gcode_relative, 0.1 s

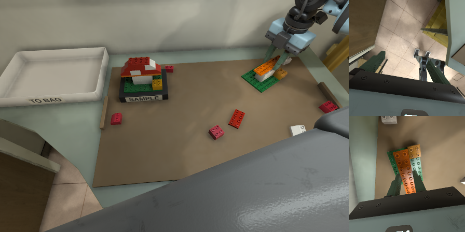R 501 -487 77, 1 1 -100, -97 -25 -1, 31. L 332 374 137, 0 0 -100, 0 -100 0, 110. Base. Head -20 58. Camera 193 -24 453, 50 -18 -85, -34 -94 0

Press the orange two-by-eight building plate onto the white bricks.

T1 G91 G1 X-0.2 Y-0.4 Z-1.0 A0.0 B0.0 C0.0 S0.0
